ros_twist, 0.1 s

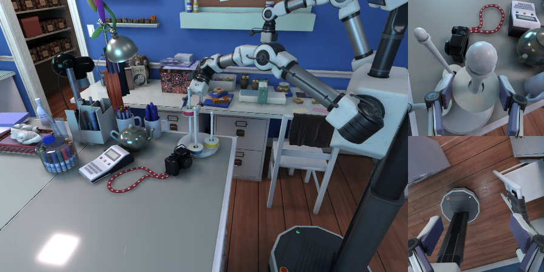R 564 -249 322, 0 0 -100, 0 -100 0, 96. L 712 261 193, 2 71 -70, 100 -3 0, 64. Camera 120 1090 684, 45 -72 -53, -85 -53 -1

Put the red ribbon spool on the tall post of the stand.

right_twist: {linear: {x: 0.000, y: 0.000, z: 0.000}, angular: {x: 0.00, y: 0.00, z: 0.00}}
right_gripper: {position: 0.096}
left_twist: {linear: {x: -0.002, y: 0.000, z: -0.224}, angular: {x: -0.02, y: -0.01, z: -0.03}}
left_gripper: {position: 0.056}
